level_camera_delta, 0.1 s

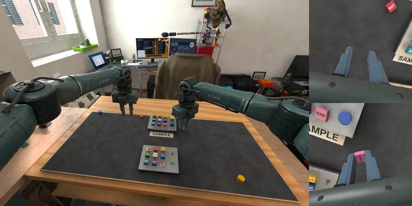R 135 415 450, 1 100 0, 88 0 47, 18. L -136 384 512, 0 100 0, 100 0 -10, 30. Base. Camera 491, 0 53 85, 100 0 0

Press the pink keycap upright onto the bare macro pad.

R481486469500482501482 B500500500
